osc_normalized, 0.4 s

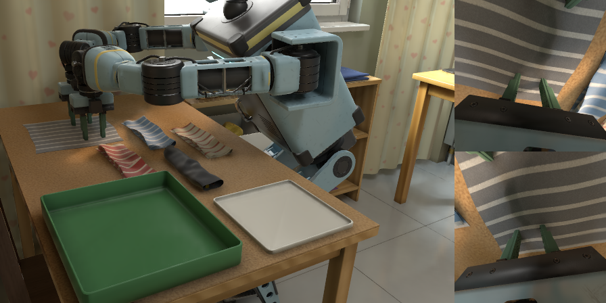R 571 -188 13, 0 1 -100, 99 15 0, 39. L 549 -60 13, 0 1 -100, -99 -16 0, 39. Base. Camera 679 1203 506, -37 -84 -40, -92 38 5

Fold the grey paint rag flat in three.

[-0.005, 0.001, -0.006, 0.006, 0.000, 0.003, 0.40, -0.002, -0.002, 0.000, 0.000, 0.000, 0.000, 0.38, 0.000, 0.000, 0.000]
